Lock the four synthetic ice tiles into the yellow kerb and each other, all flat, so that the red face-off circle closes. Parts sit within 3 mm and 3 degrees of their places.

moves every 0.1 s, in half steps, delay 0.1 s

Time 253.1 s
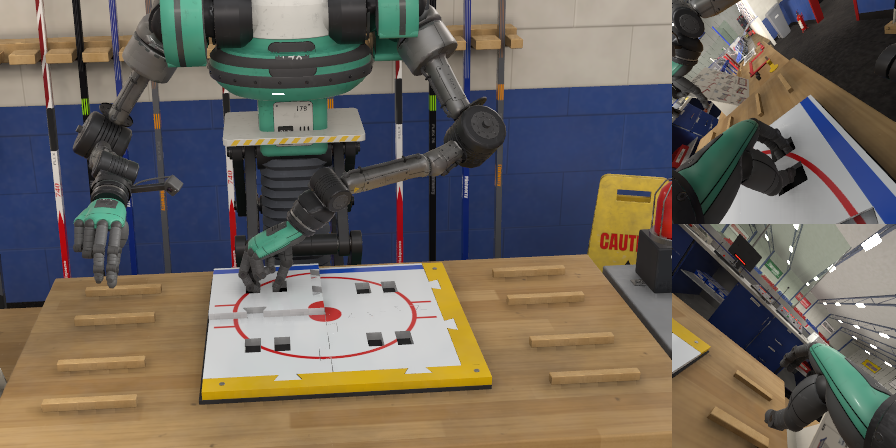C521 R407657605495586450511450414067t515506624i524588625m506588625r490540566l479539559e379636730 L465686659492600500599508507016t515469624i524438625m506438625r490457556l478458551e563629701

hold
L500500500
L500506500
L500508500501500501500
L500508500
L500506500501500501500
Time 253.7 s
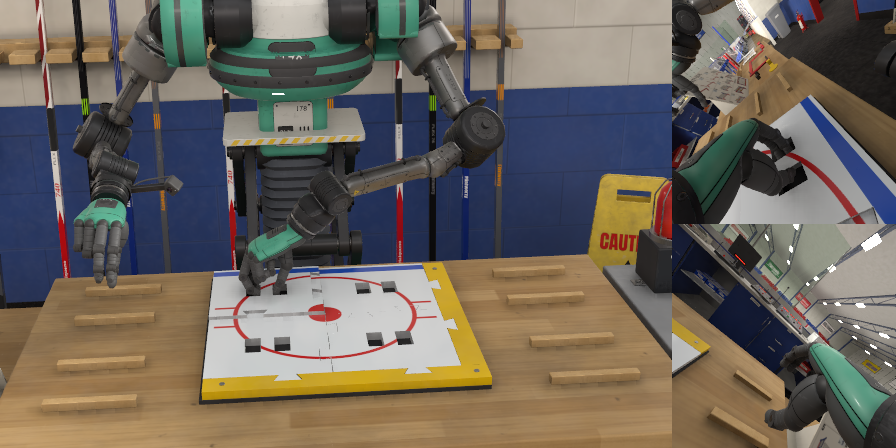C521 R407657605495586450511450414067t515506624i524588625m506588625r490540566l479539559e379636730 L465688659491600500599508507016t515469624i524438625m506438625r490457556l478458551e563629701

hold
Lt502471488i497516494
hold
hold
L500496500
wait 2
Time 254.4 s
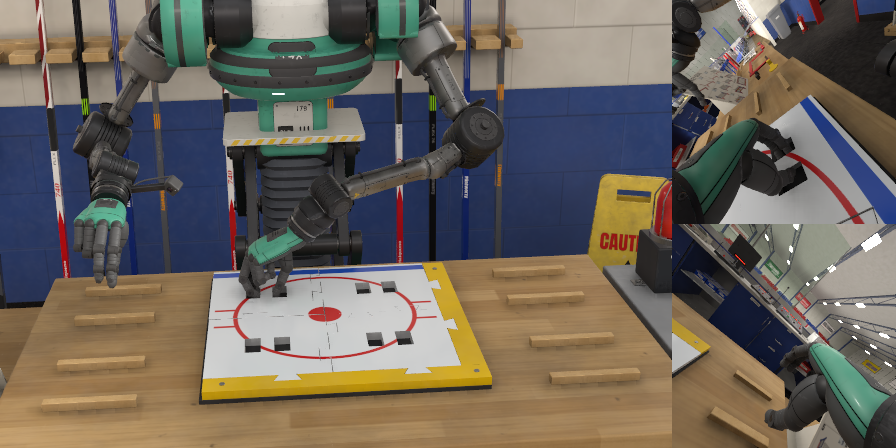C521 R407657605495586450511450414067t515506624i524588625m506588625r490540566l479539559e379636730 L465688659491600501599509507016t515469624i524438625m506438625r490457556l478458551e562630701

hold
L500500500t501478492i498512496m500511495
Lt500492498i499504499m500504499
L501502501t500501500i500499500m500499500
Lt500501500i500499500m500499500
Lt500502500i500499500m500499500
Lt500503500i500498500m500498500
Lt500505500i500496499m500497499
Lt500505500m500497499
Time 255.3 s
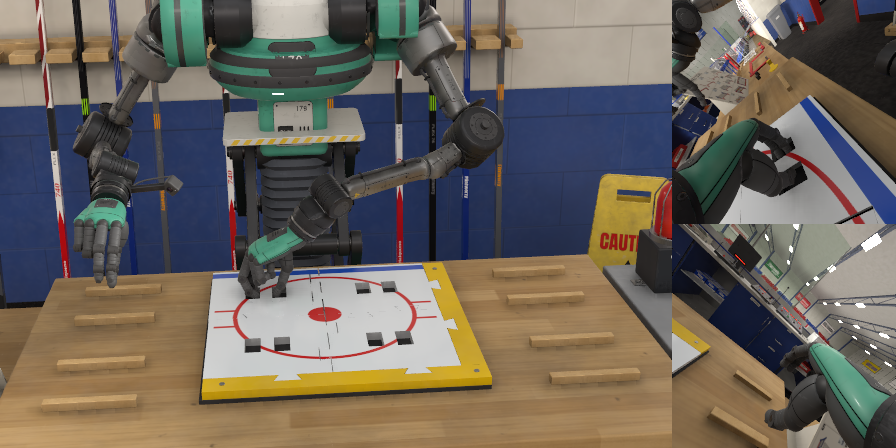C521 R407657605495586450511450414067t515506624i524588625m506588625r490540566l479539559e379636730 L464688659491600501599509507021t515471624i524435626m506435626r490457556l478458551e562630702

Lt500506501i500498500m500499500
Lt500505500
Lt500505500i500501500
Li500501500
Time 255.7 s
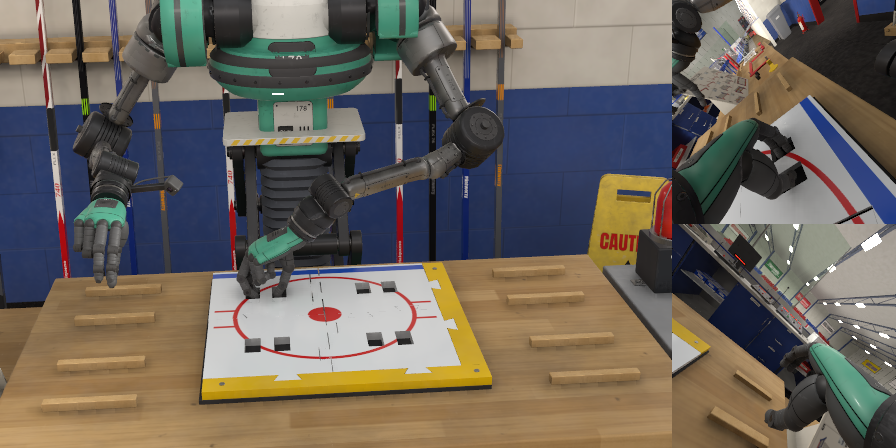C521 R407657605495586450511450414067t515506624i524588625m506588625r490540566l479539559e379636730 L464688659491600501599509507027t515474624i524432625m506433625r490457556l478458551e562630702

Lt500504501
L501500499
L500498500
hold
L500500500
hold
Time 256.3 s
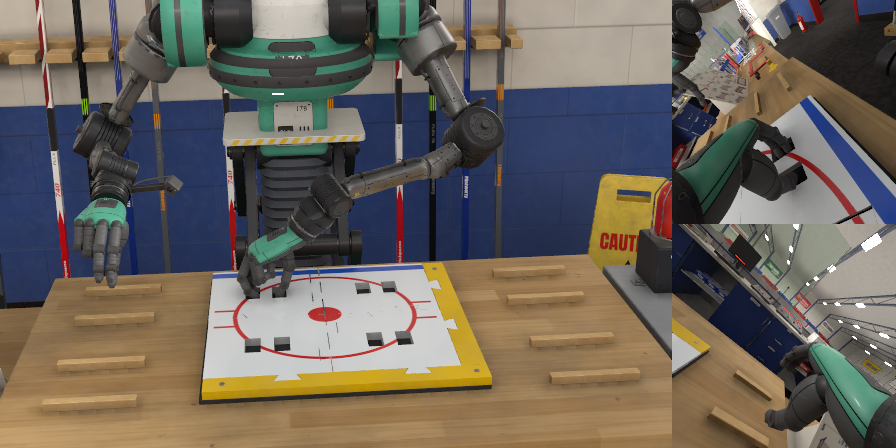C521 R407657605495586450511450414067t515506624i524588625m506588625r490540566l479539559e379636730 L465688659491600501599509507029t515477624i524432625m506433625r490457556l478458551e562630702

Lt500500501
hold
L500496500
L500492500t500499500
L500482500r500501502l500501502
L500470500499500501500t500498499r500502504
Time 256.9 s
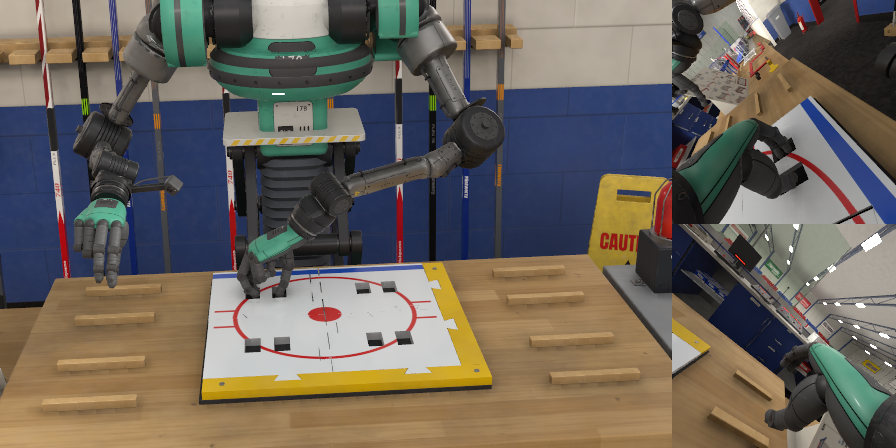C521 R407657605495586450511450414067t515506624i524588625m506588625r490540566l479539559e379636730 L465687659491600501599509507029t515476625i524432625m506433625r490457556l478458551e563629701

L506454500497496503500r500503505l501502505
L514444500493490504500t500501500i500497500m500497500r500501506l500501503
L535440498480478512500t500507500i500492500m500491500
L552442497469468520500t500513500i500487500m500486500r500500504l500500502
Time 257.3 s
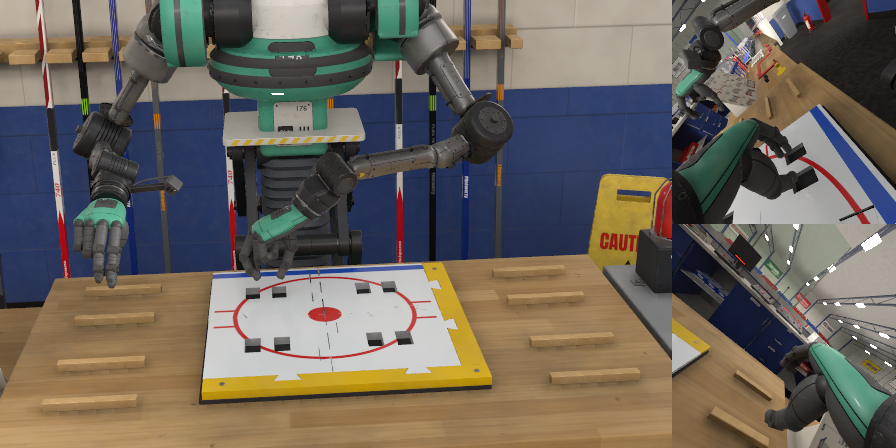C521 R407657605495586450511450414067t515506624i524588625m506588625r490540566l479539559e379636730 L467677658488599496598512512029t515475624i524431625m506431626r490460562l478460556e567627702

L565450496464464523500t500517500i500484500m500484500
L572458494464462523500t500514500i500487500m500487500r500500502
L582466490471460519500t500508500l501500502
L590472487481456515500r500500501
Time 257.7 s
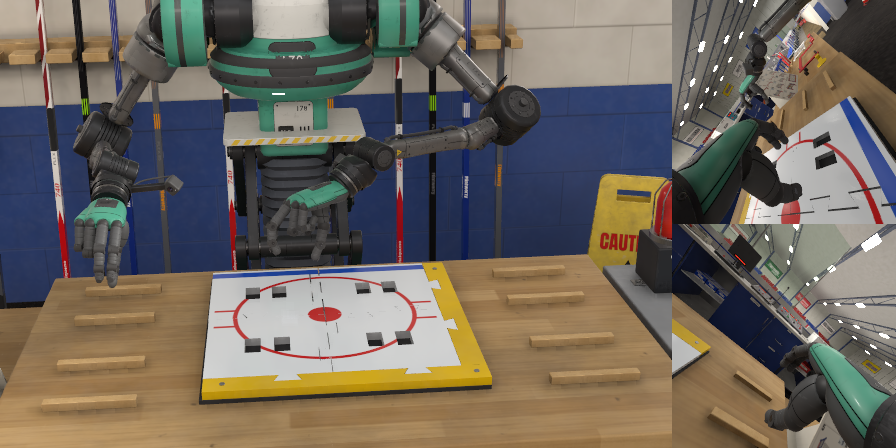C521 R407657605495586450511450414067t515506624i524588625m506588625r490540566l479539559e379636730 L481666656477591466588534532064t515493624i524413626m506413626r490460565l478460558e582624720

L600476482492454509500
L607480481500452506500e516486587
L611484479501452501500
L613488478500452497500
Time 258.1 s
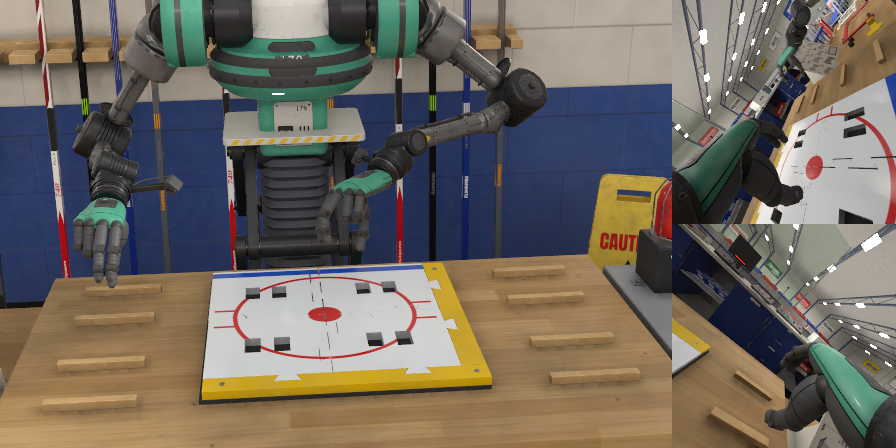C521 R407657605495586450511450414067t515506624i524588625m506588625r490540566l479539559e379636730 L502660652485588456571541558068t515494624i524412626m506412626r490460566l479461559e589620740

L610490478499454499500
L606494479500458500500
L593494481500468503500
L577496486500478503500
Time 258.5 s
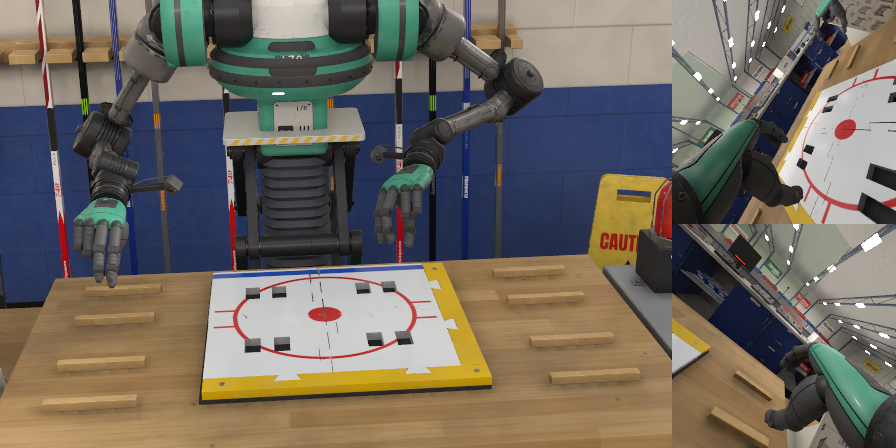C521 R407657605495586450511450414067t515506624i524588625m506588625r490540566l479539559e379636730 L525658647499588453550541576068t515494624i524412626m506412626r490460566l479461559e590618753

L556498490499488501500
L534500494
L515500495
hold
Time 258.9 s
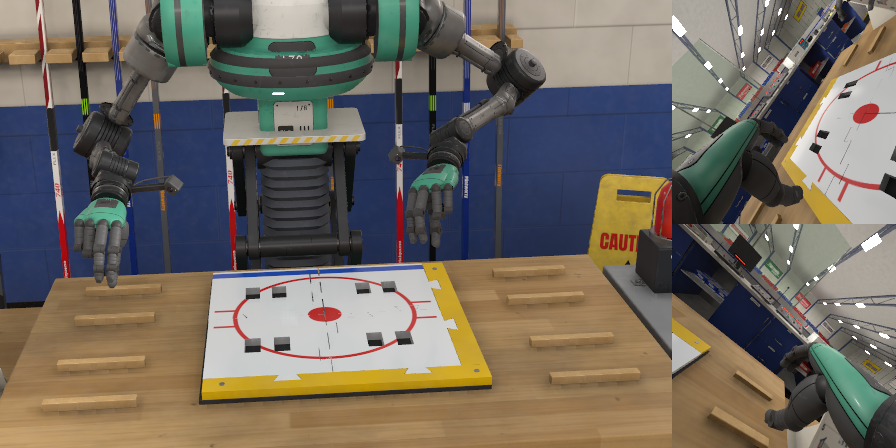C521 R407657605495586450511450414067t515506624i524588625m506588625r490540566l479539559e379636730 L536657645501588453544542579068t515494624i524412626m506412626r490460566l479461559e591614757

hold
hold
hold
hold
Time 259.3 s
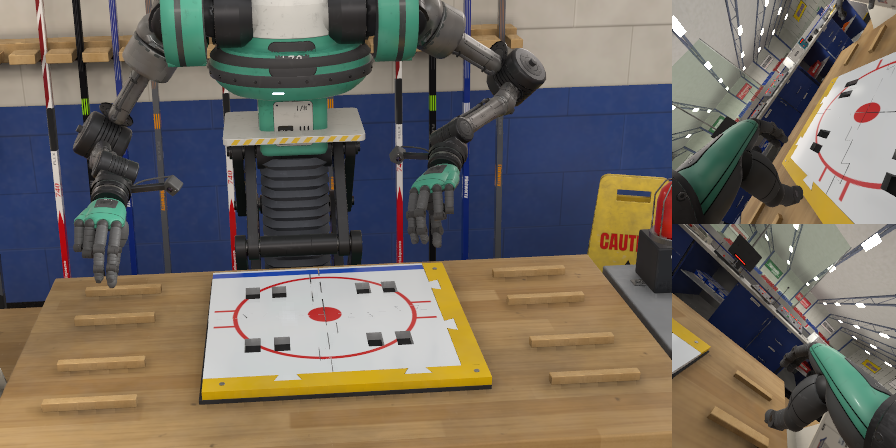C521 R407657605495586450511450414067t515506624i524588625m506588625r490540566l479539559e379636730 L536657645501588453544542580068t515494624i524412626m506412626r490460566l479461559e591614757

hold
hold
hold
hold
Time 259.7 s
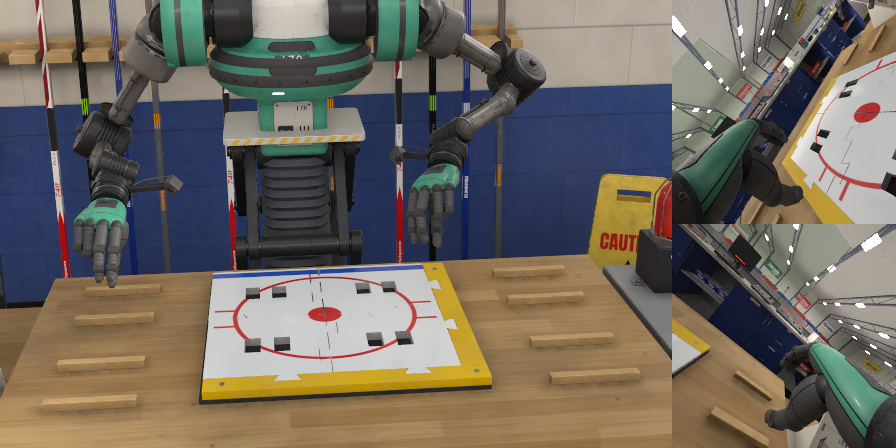C521 R407657605495586450511450414067t515506624i524588625m506588625r490540566l479539559e379636730 L536657645501588453544542580068t515494624i524412626m506412626r490460566l479461559e591614757

done
